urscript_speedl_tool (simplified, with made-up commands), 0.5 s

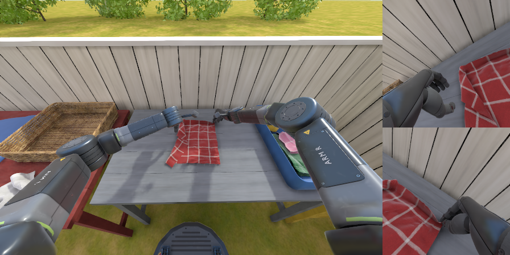R 155 568 615, -24 96 17, -16 -21 96, 0, tips 13 47 123, 22 50 125, 5 47 126, -12 47 122, -28 49 109. L -94 514 509, -3 99 10, 25 11 -96, 40, tips 15 -19 124, 21 -74 125, 4 -74 126, -13 -75 121, -28 -77 109. Base. Head 0 43. Camera 1383, 0 71 70, 100 0 0

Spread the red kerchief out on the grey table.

right: speedl(in_tool([-0.001, 0.010, -0.001, 0.00, 0.00, 0.00]), a=5)
right: rq_move(153)
right: set_thumb([-0.005, -0.121, 0.038])
right: set_index([0.005, 0.091, 0.018])
right: set_middle([-0.005, 0.067, 0.012])
right: set_ring([0.000, 0.047, 0.000])
right: set_little([-0.002, 0.053, 0.001])
left: speedl(in_tool([0.000, 0.000, 0.000, 0.00, 0.00, 0.00]), a=5)
left: rq_move(148)
left: set_thumb([0.000, 0.000, 0.000])
left: set_index([0.000, 0.000, 0.000])
left: set_middle([0.000, 0.000, 0.000])
left: set_ring([0.000, 0.000, 0.000])
left: set_little([0.000, 0.000, 0.000])
set_base([0.000, 0.000, 0.000])
set_head([0.00, 0.00])
